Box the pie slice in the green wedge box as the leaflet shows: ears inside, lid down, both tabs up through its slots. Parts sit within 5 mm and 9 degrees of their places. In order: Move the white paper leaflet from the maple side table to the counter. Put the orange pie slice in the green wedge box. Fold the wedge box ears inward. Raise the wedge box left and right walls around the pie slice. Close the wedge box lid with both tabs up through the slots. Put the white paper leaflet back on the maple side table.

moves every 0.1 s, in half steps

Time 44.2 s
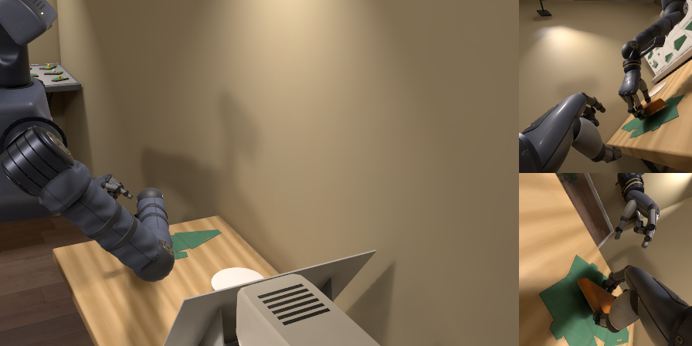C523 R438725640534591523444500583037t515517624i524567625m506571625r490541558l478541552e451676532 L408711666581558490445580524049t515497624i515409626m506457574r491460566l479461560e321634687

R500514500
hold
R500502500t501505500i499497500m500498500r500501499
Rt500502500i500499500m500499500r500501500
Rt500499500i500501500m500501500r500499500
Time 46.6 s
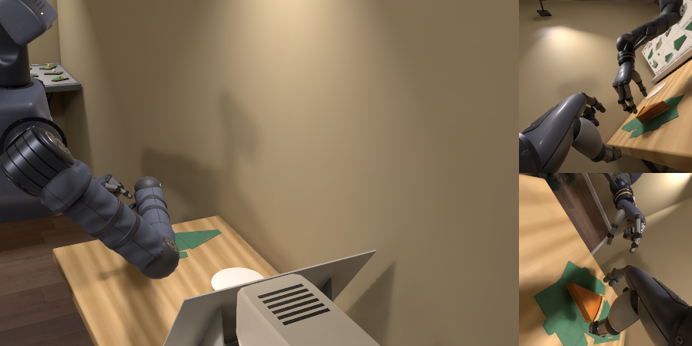C523 R437716639534591523445500583079t515500624i524594626m506594625r490540566l479539559e454674532 L408711666581558490445580524049t515497624i515409626m506457574r491460566l479461560e321634687

hold
Rt500499500m500499500
Rt500497500i497504500m499488499
Rt500493500i494508499m498462481
Rt500491499i493510498m499455463
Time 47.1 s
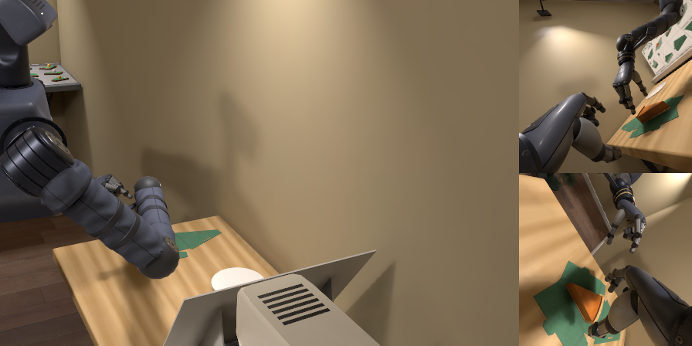C523 R437716639534591523445500583077t515496624i521599625m505577621r490540566l479539559e454674532 L408711666581558490445580524049t515497624i515409626m506457574r491460566l479461560e321634687

Rt500492498i494507498m501468457
Rt500495499m501487472
Rm501496489
Rm501499493
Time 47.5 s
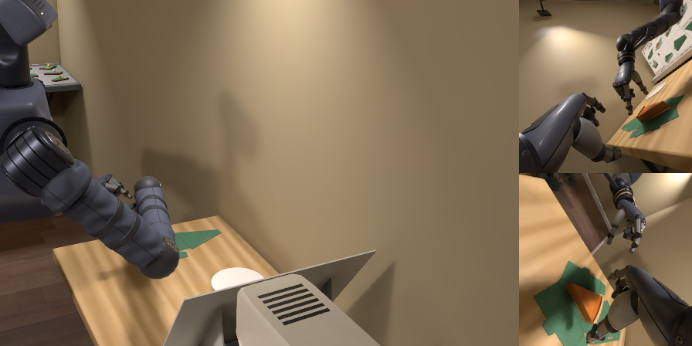C523 R437716639534591523445500583072t515487623i515606624m506544579r490540566l479539559e454674532 L408711666581558490445580524049t515497624i515409626m506457574r491460566l479461560e321634687

hold
Rm500500497
hold
hold
R503494490507504509500t500503501i500498501 L509500493
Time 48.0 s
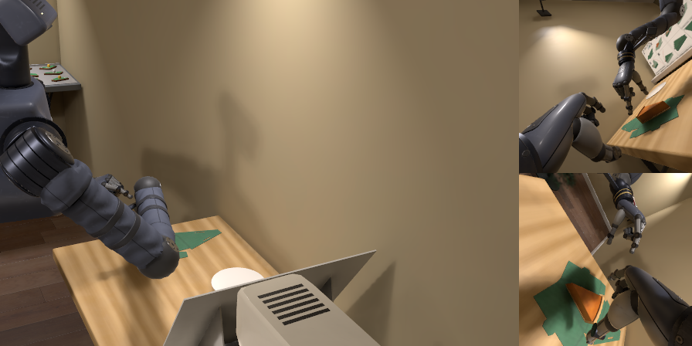C523 R437716639534591523445500583072t515488623i515606623m506544575r490540566l479539559e454674532 L408711666581558490445580524049t515497624i515409626m506457574r491460566l479461560e321634687

R505490479514510518500t500504501i500492502 L520500485
R509488465522518529500t500504501 L532500474
R512486457529522539500t500507501i500492501 L539500467
R513488453535524539500t500506500i500495500 L542502464
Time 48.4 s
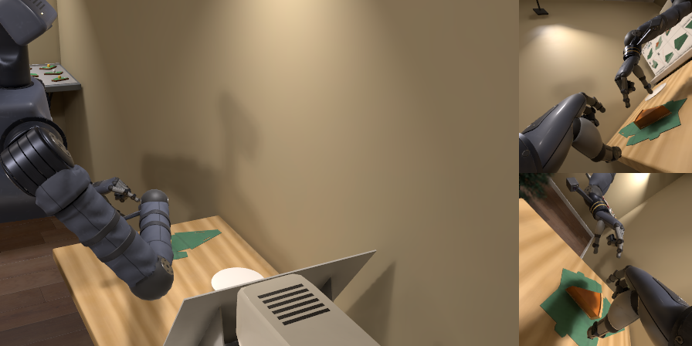C523 R438714633518593533457477587062t515493624i515597626m506544575r490540566l479539559e453678518 L414711661581558490445580524049t515497624i515409626m506457574r491460566l479461560e321638686

R514490458537526536500t500505500i500496500 L543502466
R515494466541528526500t500504500i500496500 L541504468
R516500472544528519500t500505500i500497500 L537504471
R518506476547530509500t500505501i500496501 L530508476
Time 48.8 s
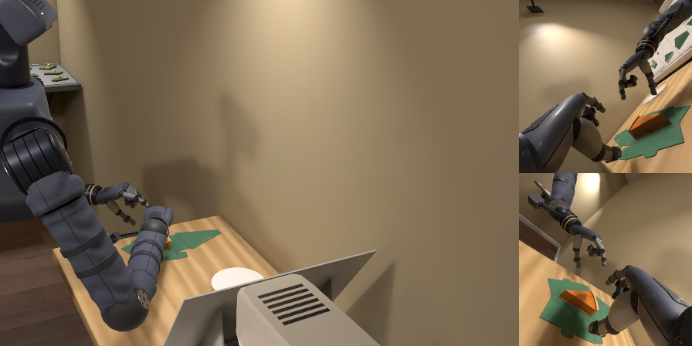C523 R441712626509580560484442580051t515501624i515591626m506544575r490540566l479539559e443684500 L424712654581558490445580524049t515497624i515409626m506457574r491460566l479461560e322645683

R519510483548532503500t501517500i501485500m500500497r500500498l500501498 L523514481
R516518486544530500500t500504500i500497500m500500499r500501500l500501500 L516518488
R513524492536524499500t501512500i501489500m500500498r500500498l500500499 L509520493
R507528497522514499500t500492499i500509499m500500502r500500501l500500501 L505518497
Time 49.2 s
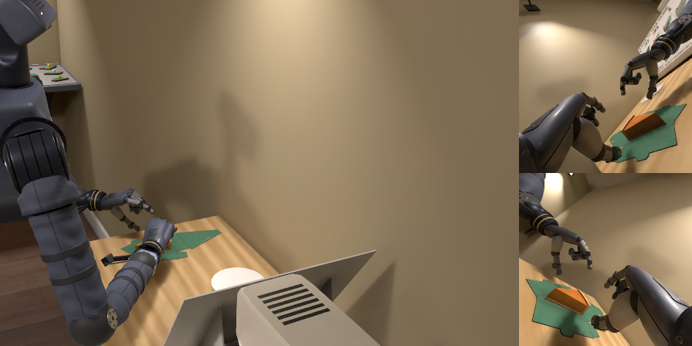C523 R445715624522559578499421561035t515512625i516581626m506544573r490540565l478539558e428690494 L427716651581558490445580524049t515497624i515409626m506457574r491460566l479461560e323651681

R502526502508506499500 L502514498
R500516502i499509499 L502508498
hold
hold
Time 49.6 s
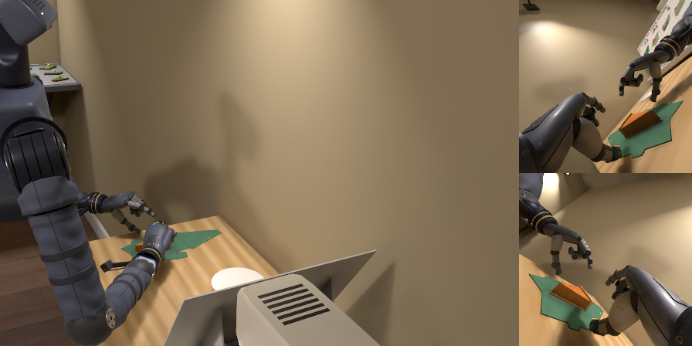C523 R445718624523558578499420560049t515503624i515590625m506544575r490540566l478540559e426691495 L427718651581558490445580524049t515497624i515409626m506457574r491460566l479461560e324653680

hold
R500508502 L500508500e508502503
R497516504 L501516496e512506502
R497518506 L503516496e512508500
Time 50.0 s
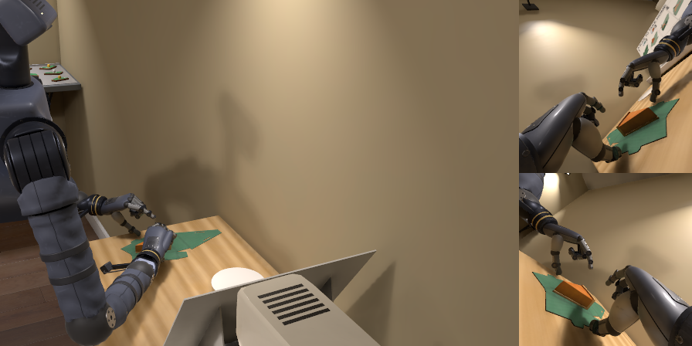C523 R445720625523558578499420560049t515503624i515590625m506544575r490540566l478540559e426691496 L427720651581558490445580524049t515497624i515409626m506457574r491460566l479461560e325654680

R497514506 L503512494e508508499
R495506505 L501508494e506506501
R495504503 L503502494
R495502505 L505502495
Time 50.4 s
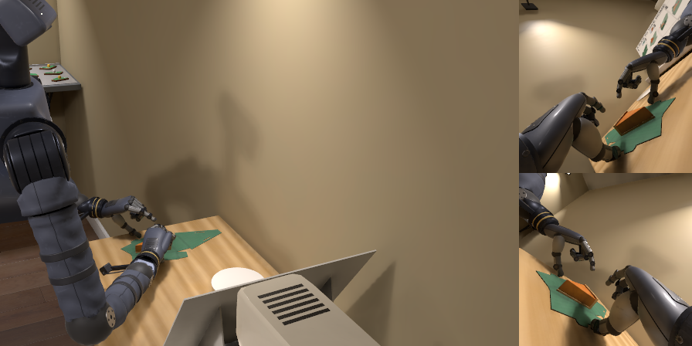C523 R444721625523558578499420560047t514505624i515590625m506544575r490540566l478540559e426691497 L428721650581558490445580524048t515496624i515409626m506457574r491460566l479461560e326655680

R495502507 L503502492
R493502507t501498501 L501502492t501502500
R491502505 L501500490
R493502505t503498501 L501500490
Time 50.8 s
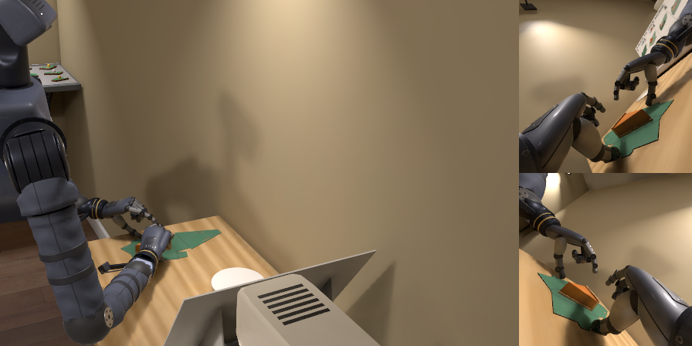C523 R443721626523558578499420560048t512504624i515590625m506544575r490540566l478540559e425692498 L428721648581558490445580524048t512496624i515409626m506457574r491460566l479461560e326655680

R495504505t505498500 L503502492t504502500
R495504505t506498500 L503500494t506501500
R497502506t507498500 Lt508501501
R497500506t508498500 L502498498t509500501
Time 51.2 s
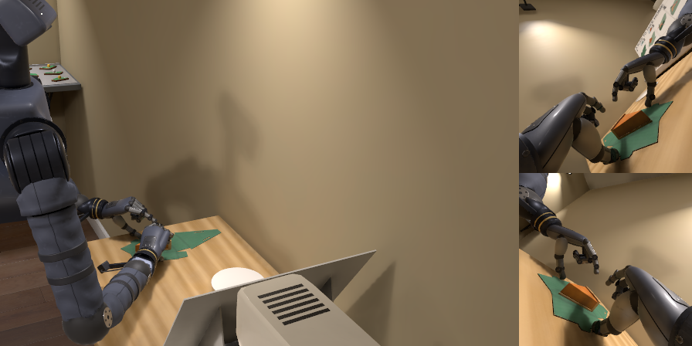C523 R443720627523558578499420560050t511502624i515590625m506544575r490540566l478540559e424692499 L429721648581558491445580525050t510498624i515409626m506457574r491460566l479461560e326655680

R497498504t509499500 L502496498t510499501
R497496504504500501500t510500500 L502496498496500497500t510499500
R498494502506500501500t511501501 L500494498497500495500t510497500
R498494500508500501500 L500492498497500493500
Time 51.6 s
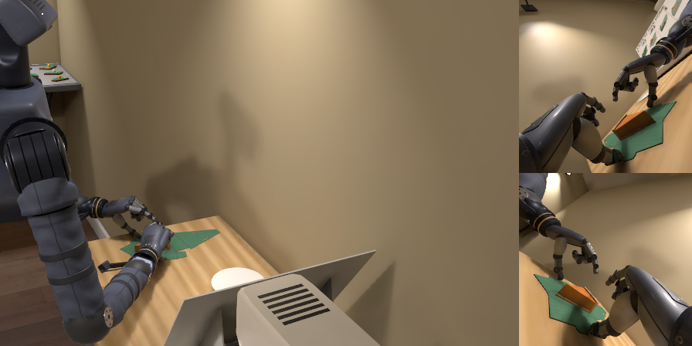C523 R443719627523557579499419559053t513498624i515590625m506544575r490540566l478540559e424692498 L429720648581557490446581525053t515501624i515409626m506457574r491460566l479461560e326655680

R496492499510498499500t510504501 L501490496496500489500t509494501
R496490499512498500500t509506501 L501490496496502489500t507493501
R498490502512498500500t509508501 L501490496496502489500t507492501
R497488504512498500500t508510501 L502488498496500489500t507490501
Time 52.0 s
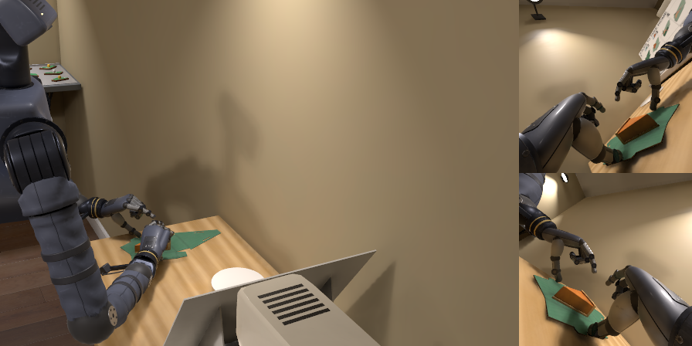C523 R443718626523552582497416554055t515496624i515590625m506544575r490540566l478540559e427691498 L428718648585552489451584524054t515502624i515409626m506457574r491460566l479461560e326655680

R495488503512498500500t508512501 L503490496496500489500
R493488505512500500500t508513501 L503490494496502487500t507489501
R493490505512500500500t508513501 L503490492494502487500t508488501
R493490507512498500500t509513501 L503490492494502489500t509487501e512510498
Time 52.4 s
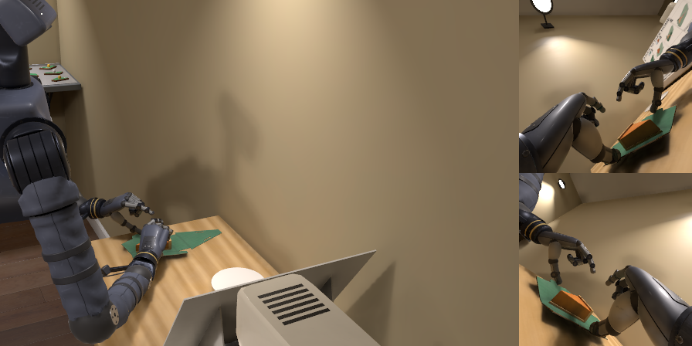C523 R443716626523546586495413548052t514500624i515590625m506544575r490540566l478540559e428691498 L428715648588546487458588523051t513499624i515409626m506457574r491460566l479461560e327656680

R495492507512498502500t510513501 L505494493493502491500e514508500
R499498508506500503500t510512500 L507500497497500495500t511490501e510506499
R501506506497500504500t510509500 L506508499497498504500
R503510505493500503500t505502500 L505510505499498508500t504502500
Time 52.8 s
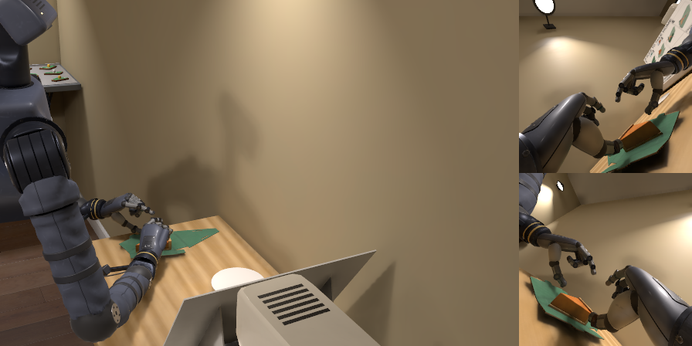C523 R443716627522546586496412548040t523512624i515590625m506544575r490540566l478540559e428691499 L429716648588546487457588522040t523488625i515409626m506457574r491460566l479461560e328656680

R507510497490502503500t495494500 L499510508501498510500t495507500
R505510493490502503500t492492500 L497508508503498510500t493508500
R505508491492502503500t493493500 L497506506503498510500
R505504491492502503500 L497504508503500508500t497503499
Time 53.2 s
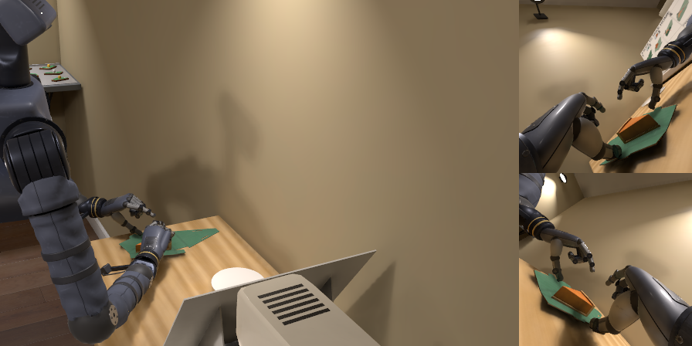C523 R444718626523552583498416554047t516505625i515590625m506544575r490540566l478540559e427691498 L428718649585552489451584523047t516495625i515409626m506457574r491460566l479461560e328654681

R505500493492502503500t499498500 L495502507503500508500
R503498496494500501500 L495500505
R500498498
hold
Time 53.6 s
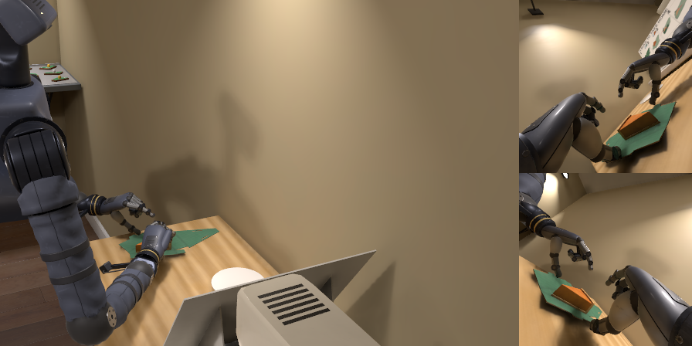C523 R444718625522556580499418557048t515503625i515590625m506544575r490540566l478540559e427690496 L427718650583555489448582524049t515497624i515409626m506457574r491460566l479461560e327652682

hold
R500496516494502501500 L497498508501498504500
R499494532488502502500 L496498514501498506500
R498494542486502502500 L496502514
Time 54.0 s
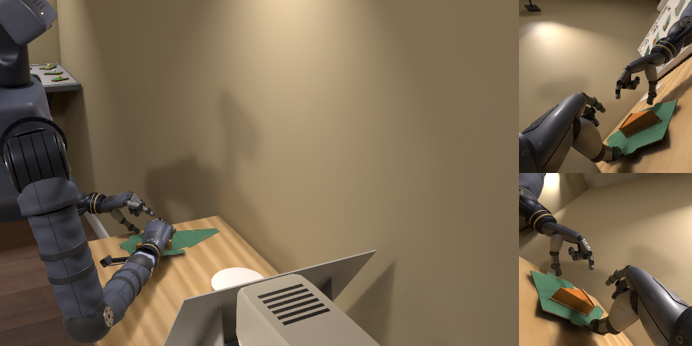C523 R444717628523559577500421561048t515503625i515590625m506544575r490540566l478540559e424692499 L427718652581558490446581524049t515497624i515409626m506457574r491460566l479461560e327651683

R498500542488502502500 L499508510500500502500
R498504542490502503500 L502510502
R497508538492502501500 L504508499
R494508529
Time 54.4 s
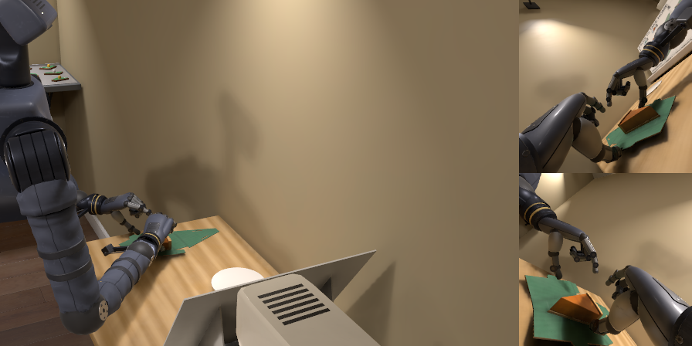C523 R443719637523566572502426567048t515503625i515590625m506544575r490540566l478540559e420694508 L427720653581558490445580524049t515497624i515409626m506457574r491460566l479461560e328651683

R493506521498500502500
R494502513
R495500507
R495502505 L500500498
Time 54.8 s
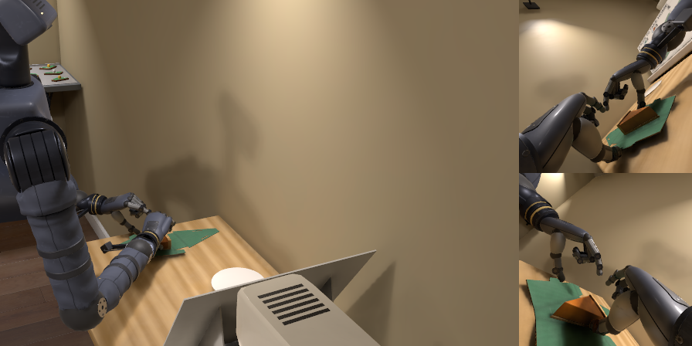C523 R442719640522566571502426568049t515503625i515590625m506544575r490540566l478540559e418694512 L427720653581558490445580524049t515497624i515409626m506457574r491460566l479461560e328651683

R495500505
R495500505
R497498508
R497498508
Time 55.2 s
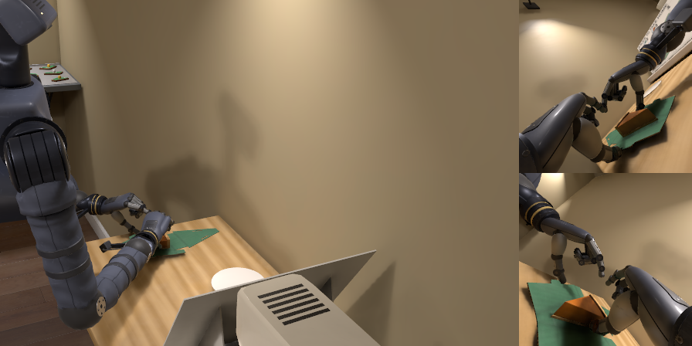C523 R441719642522566571502426568049t515503625i515590625m506544575r490540566l478540559e417694513 L427720653581558490445580524049t515497624i515409626m506457574r491460566l479461560e328652683

R497500506
hold
hold
R501498496 L498498502
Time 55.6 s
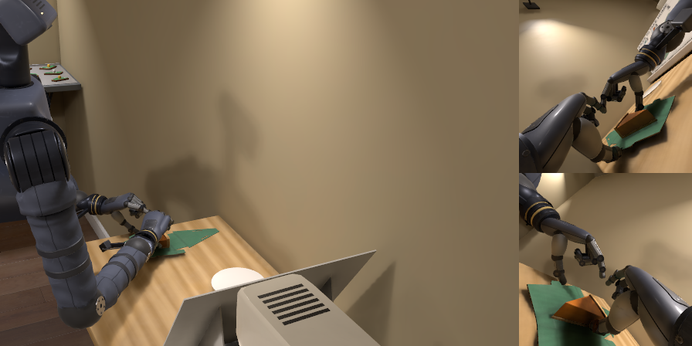C523 R441719642522566571502426568049t515503625i515590625m506544575r490540566l478540559e417695514 L427720653581558490445580524049t515497624i515409626m506457574r491460566l479461560e328652683

R503496490 L497494504
R507490483 L495490505
R507486479 L495488505
R504490484
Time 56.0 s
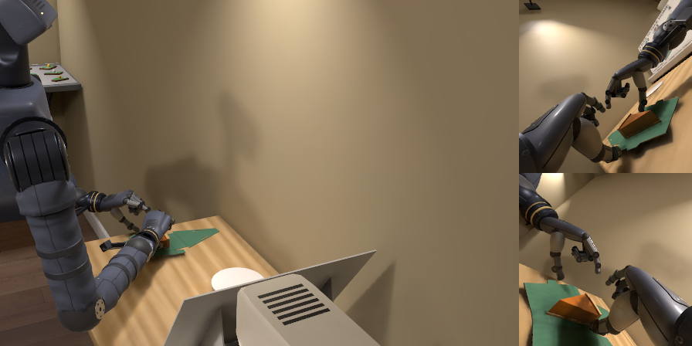C523 R442717639523566571502426568049t515503625i515590625m506544575r490540566l478540559e418694511 L426718654581558490445580524049t515497624i515409626m506457574r491460566l479461560e327649684

hold
hold
hold
R509492481494518511500t500503496i500495492 L503494507494484515500t500497497i500504494
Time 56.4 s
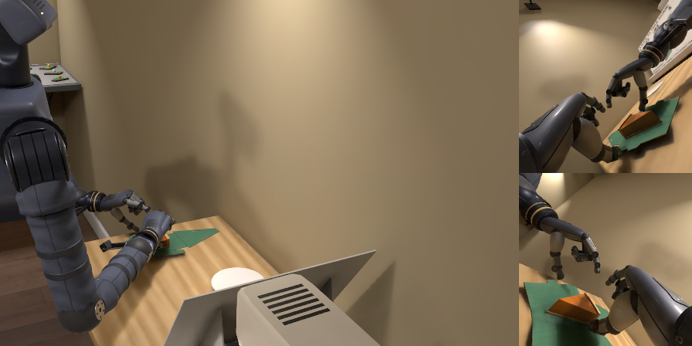C523 R442717638522566571502426568049t515503625i515590625m506544575r490540566l478540559e418694510 L426718654581558490445580524049t515497624i515409626m506457574r491460566l479461560e327649684

R520488460486534524500t500508489i500491486 L506486513485468532500t500493490i500509488
R522492449481542532500t500511487i500492490 L506484513482462538500t500496493i500505492
R523494453483540532500t500510497i501493500m500500498r500500499l501500499e364488547 L504488511483466536500t500497493i500503492
R516500470489526521500t500500497i501499496m500500499r500500501l501500500e442492522 L503494507489478523500t500496495i500500499
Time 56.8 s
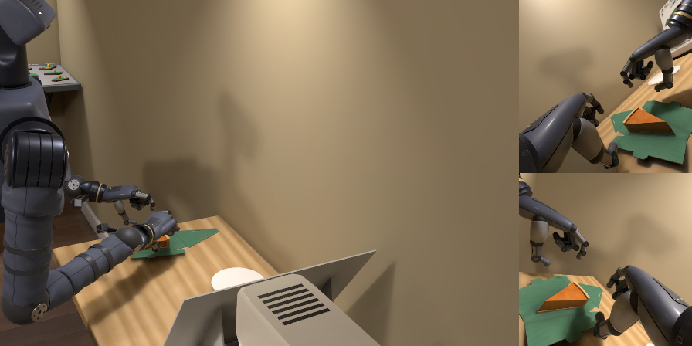C523 R447715628524579556537439570031t515515615i515579616m506544574r490540565l479539559e388695516 L427715657564577500423564496038t515490615i515418614m506457574r491460566l479461560e324644685

Rt500503496i500497498r499500500e509502491 L504500503t500491498i501507499m500500498r499500499l500500499
Rt500512493i501489496m500500498r500500498l500500499e540508477 Lt500498496i500502497m500500499r500500501l501500500
Rt500500496i500501498m500500501r501500500l500500501e546506474 L502500498500500500500t500497500i500504499r500499500
Rt500501501i500498498m500499500r500500499l500499500e550504475 Lt500491498i501509498m500500498r500499498l500499498
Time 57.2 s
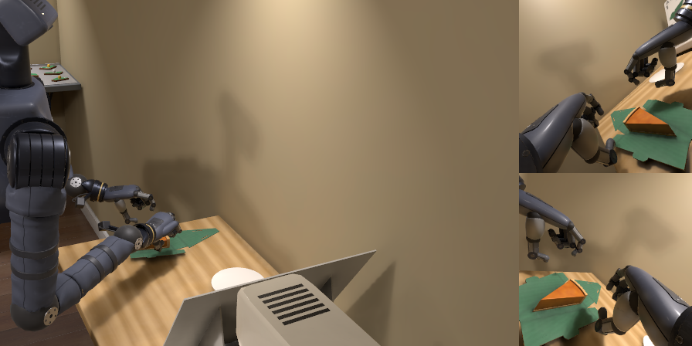C523 R448716628525580555539440570024t515520609i516574611m506544573r490540565l479539559e393696512 L427716657562578501422562495030t515484612i515422612m506457573r490460566l479461560e323643685

Rt500493499i499507498m500500502r500500501l500500501e552502475 Lt500501500i500500499m500500501r499500500l499500500
Rt500501500i500499500m500500499l500500499e556502478 L500500502t500497499i500503498m500500499r500500499l500500499
Rt500496499i500504500m500500501r500500501l500500501e558500478 Lt500506498i499493499m500500502r500500502l500501501
Rt500497499i500503499e561496481 Lt500500499i500499500m500500501r500500501l501500500
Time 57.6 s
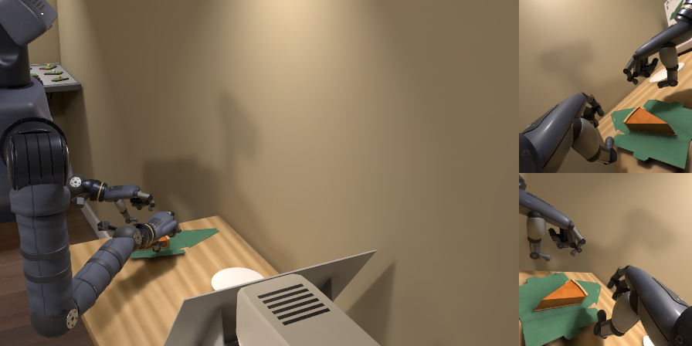C523 R447716628525580555539440570027t515517609i516576610m506543573r490540566l478539559e405696507 L427716657562578501422562495026t515482611i516425611m506457573r490460565l479461559e323643685

Rm500500501e565492483 Lt500504498i499495499l500500501
Re569490484 Lt500503499
Re572486488
Re576482491 Li500499500
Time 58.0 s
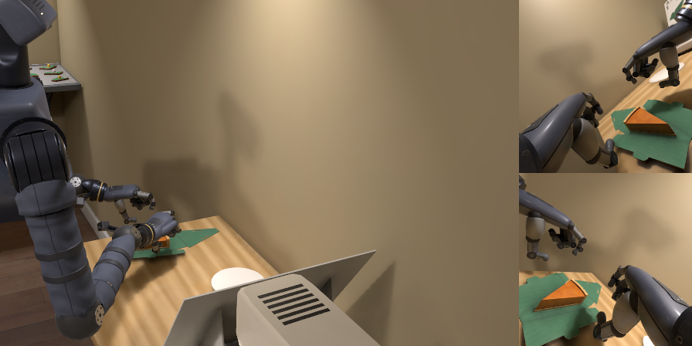C523 R447716628525580555539440570032t515514608i516580609m506543574r490540566l478539560e419694504 L427716657562578501422562495033t515486609i515420610m506457574r490460566l478461560e323643685

Re578478495
Re581474500
Re582468504
Re581462510
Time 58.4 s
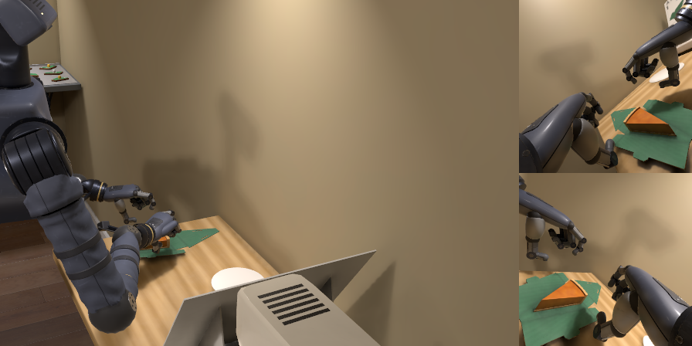C523 R447716628525580555539440570032t515514608i516580609m506543574r490540566l478539560e436689504 L427716657562578501422562495033t515486609i515420610m506457574r490460566l478461560e323643685

Re581458516
R500502500498500502500e580454522
R502500498497502504500t500501500i500499500e573452527 L500500500498498502500t501498498i501502498
R507502495496512516500t500503500i500496500m500500499r500500499l501500499e544468520 L503500505488486510500t500497499i500504499
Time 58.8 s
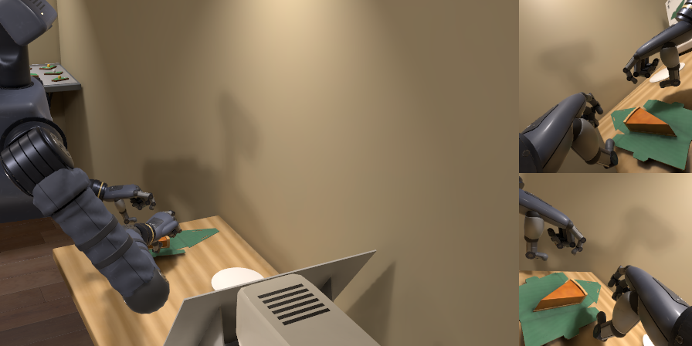C523 R448716627524581554542441569031t515515608i516579609m506543574r490540566l478539560e452679508 L427716657561579501421561492032t516485608i516421609m506457574r490460566l478461560e323643685

R512506490491524531500t500502499i500498499m500501500r500501500 L505502509476474523500t500498498i500502498
R509508491492530541500t500502500i500498500m500500499r500500499 L505508509467468530500t500497499i500503499l501500499
R509512495491532545500t501505499i501496499m500500497r500500497l500500498 L504510511463468529500t500500499i500499499l501500500
R510514499491532545500t501507499i501494498r500500497l500500497e493506521 L503514510462468527500
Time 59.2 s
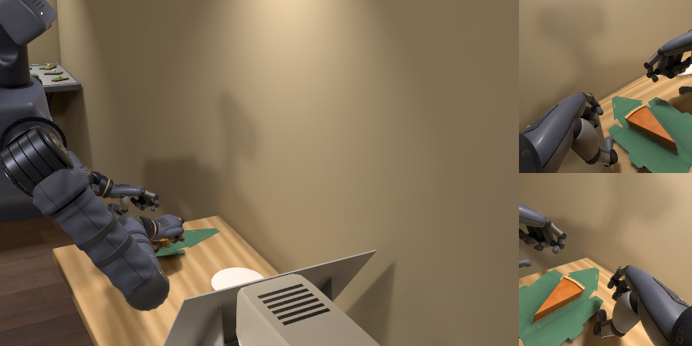C523 R450718625509589545571463560025t516519607i516575608m506544572r490540564l479539558e452679511 L428718659546589492417539461029t516483607i516423608m506457574r490460566l479461559e325643686

R512516500491532545500t500498499i500502499m500500501r500500501l500500501e495504521 L502516512460466526500
R514514500494532544500l500500502e493506519 L504516513460466526500
R512516498494532544500e491508519 L503516510462468527500
R510514497494530544500t500498500 L503516510462468527500
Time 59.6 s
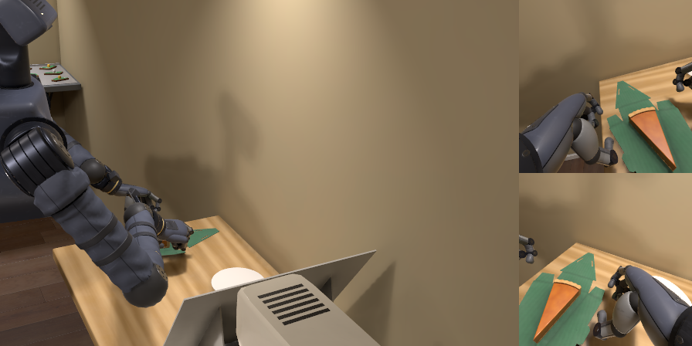C523 R452722625489591540591493542029t516516607i516578607m506544574r490540566l479539559e450681515 L428722661533591475425509434030t516484607i516422608m506457574r490460566l479461559e329643688

R512516498491530545500 L503516510460466526500
R512516498491532545500 L502516512460466526500
R510516497494530542500 L503518510462470527500
R506510499496520528500 L501512506475480517500
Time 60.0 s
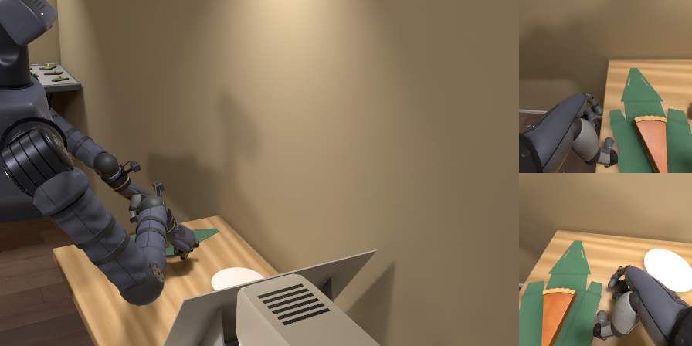C523 R453725625469586540595524521030t516516607i516578607m506544574r490540566l479539559e448682519 L428725663525586456444476421030t516484607i516422608m506457574r490460566l479461559e333643689

L500502502491492507500
hold
hold
R497514504 L501516494500500500500
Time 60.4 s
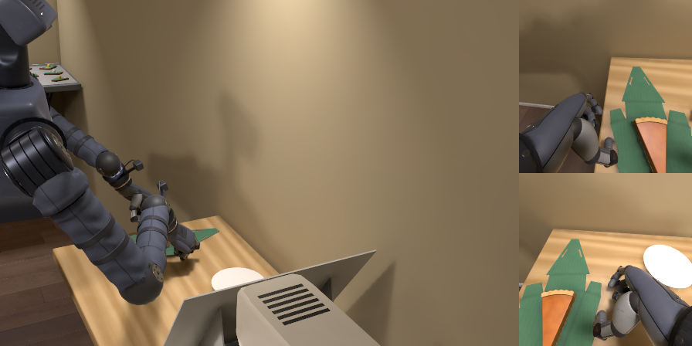C523 R453725625468586540595526519030t516516607i516578607m506544574r490540566l479539559e447682520 L428725663524586455445474421030t516484607i516422608m506457574r490460566l479461559e334643689

R495528509e497500510 L505532491
R494530511500498502500 L506532489498498502500
R496520512 L507522491498500502500
R497512510 L509510491
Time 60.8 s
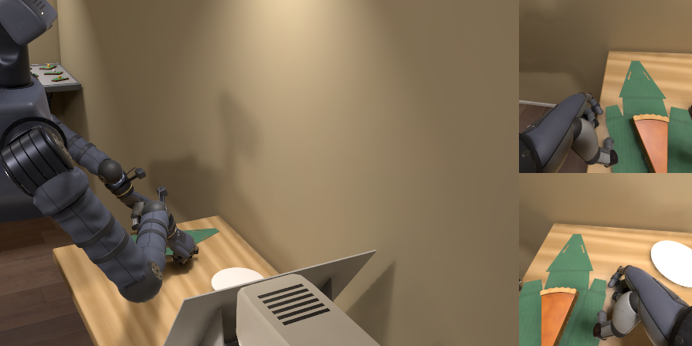C523 R452731627467586539594527520030t516516607i516578607m506544574r490540566l479539559e446682522 L429731661523586454445472421030t516484607i516422607m506457574r490460566l479461559e335648687

R494504511500500498500 L509502491502500498500
R496500512503500490500 L508500489507500493500
R494500511506498485500 L507500491512502488500
R494500511509494479500 L507502491515506482500
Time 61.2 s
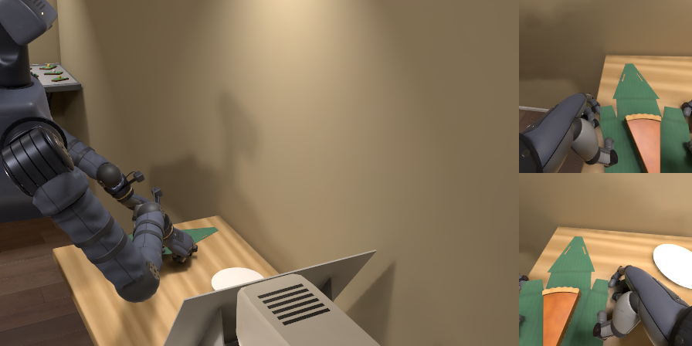C523 R451731630473587542596519522030t516516607i516578607m506544574r490540566l479539559e445683523 L431731659528587459443481420030t516484607i516422608m506457574r490460566l479461559e335651686

R495504509512492475500 L507504491517508480500
R495506507512488471500 L505506491522510477500i500501500e484522482
R493506507513486469500 L505506491524512475500e479526477
R491502507513488469500 L504504488522512477500
